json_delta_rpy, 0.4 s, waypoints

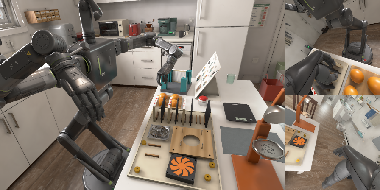R 275 -456 1159, 0 0 -100, 94 -35 0, 96, tips 15 -12 123, 21 106 124, 4 106 125, -13 107 122, -28 104 102. L 354 234 948, 0 0 -100, 55 83 0, 26, tips 15 -26 125, 24 -67 126, 7 -67 126, -10 -40 66, -21 -39 60. Base. Camera 600 -840 1452, -31 83 -47, 95 32 -6

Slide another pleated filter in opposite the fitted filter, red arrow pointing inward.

{"right": {"position": {"x": 0.0, "y": -0.1, "z": -0.1}}, "left": {"position": {"x": -6.2, "y": -51.6, "z": -2.9}, "rotation": {"roll": 0.1, "pitch": -0.2, "yaw": -27.2}, "thumb": {"thumb_x": 0.2, "thumb_y": 0.7, "thumb_z": 0.0}, "index": {"index_x": 0.0, "index_y": -0.1, "index_z": 0.0}, "middle": {"middle_x": 0.0, "middle_y": 0.1, "middle_z": 0.0}, "ring": {"ring_x": 0.0, "ring_y": -0.1, "ring_z": 0.0}, "little": {"little_x": 0.3, "little_y": 0.1, "little_z": 0.1}}, "base": {"forward": 0.0, "left": 0.1, "turn_left": 0.0}}
